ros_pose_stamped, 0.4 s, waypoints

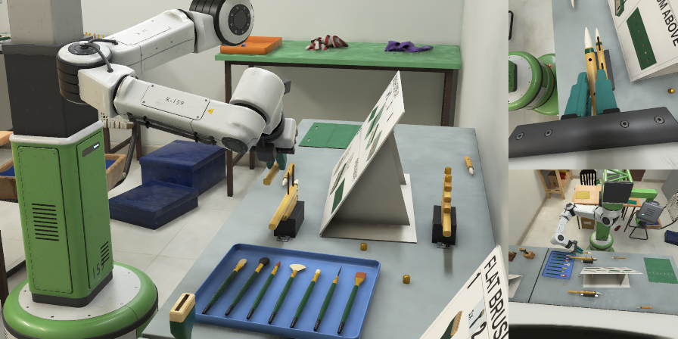R 499 -216 963, 0 69 -72, 100 0 0, 13. Base. Camera 762 -1464 1373, -23 92 -32, 97 24 -1
pose: {position: {x: 0.4992, y: -0.2161, z: 0.9630}, orientation: {x: -0.658, y: -0.655, z: -0.263, w: 0.264}}
gripper: {position: 0.0128}
base: {forward: 0.0000, left: 0.0000, turn_left: 0.000}

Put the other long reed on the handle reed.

pose: {position: {x: 0.5148, y: -0.1630, z: 0.9526}, orientation: {x: -0.658, y: -0.655, z: -0.263, w: 0.263}}
gripper: {position: 0.0000}
